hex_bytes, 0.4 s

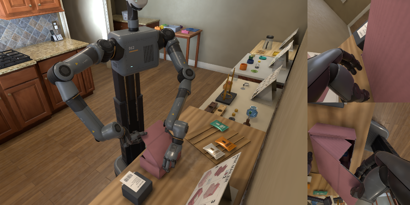R -68 752 831, 86 16 48, -32 91 27, 17, tips 16 26 124, 25 62 124, 6 58 124, -13 40 67. L 76 889 739, 3 100 -6, 52 3 85, 50, tips 17 -13 124, 27 -80 125, 6 -80 125, -13 -40 66. Base. Camera 971, -1 54 84, 100 2 0

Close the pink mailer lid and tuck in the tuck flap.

8058177FA8BC805604E278008008007FA7C58018007B88028008008008848148558008008007A3800800800800800800800800800800800800800800800
